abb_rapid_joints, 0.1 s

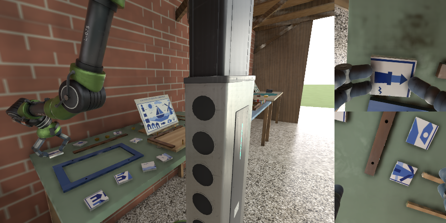R joints 51 11 92 -41 -108 -89, 304 -605 122, 0 0 -100, 90 45 0, 126, tips 0 -75 146, 12 74 147, -12 74 147. L joints 21 17 69 39 -97 74, 548 326 37, 2 0 -100, 8 -100 0, 42, tips 0 30 129, 12 -29 131, -12 -29 131. Torso joints 724. Base. Camera -294 455 358, 65 -73 -21, -75 -66 -3
T_ROB_R: MoveAbsJ [51.0,11.3,91.8,-41.2,-107.8,-88.9], vmax, fine, tool0;
T_ROB_R: g_MoveTo 126.1;
T_ROB_R: Set_thumb [0.0,-74.9,145.6];
T_ROB_R: Set_index [11.5,73.7,146.7];
T_ROB_R: Set_middle [-11.5,73.7,146.7];
T_ROB_L: MoveAbsJ [21.1,17.3,69.4,38.9,-96.7,74.3], vmax, fine, tool0;
T_ROB_L: g_MoveTo 42.2;
T_ROB_L: Set_thumb [0.0,29.9,128.7];
T_ROB_L: Set_index [11.5,-29.4,130.8];
T_ROB_L: Set_middle [-11.5,-29.4,130.7];
Set_torso [723.8];
Set_base [0.0,0.0,0.0];

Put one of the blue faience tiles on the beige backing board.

T_ROB_R: Set_index [11.5,73.6,146.8];
T_ROB_R: Set_middle [-11.5,73.6,146.8];
T_ROB_L: MoveAbsJ [19.4,13.9,77.9,38.2,-103.5,67.8], vmax, fine, tool0;
T_ROB_L: g_MoveTo 27.4;
T_ROB_L: Set_thumb [0.0,19.9,124.7];
T_ROB_L: Set_index [11.5,-21.4,127.8];
T_ROB_L: Set_middle [-11.5,-21.4,127.7];
Set_base [-0.1,0.0,0.0];
